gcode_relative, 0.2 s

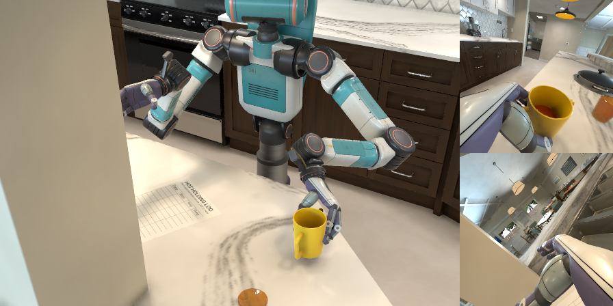R 589 -115 279, 82 56 -9, 56 -83 -4, 93, tips 15 -10 122, 21 103 119, 4 105 123, -13 105 119, -28 101 98. L 588 422 78, 74 -5 -67, -6 -100 0, 61, tips 14 -9 123, 20 -87 123, 4 -82 123, -12 -80 120, -28 -81 106. Camera 1509 797 906, -71 -47 -52, -54 84 -2

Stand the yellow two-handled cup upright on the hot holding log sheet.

T2 G91 G1 X2.2 Y-21.7 Z2.2 A0.0 B0.1 C-3.0 S46.3
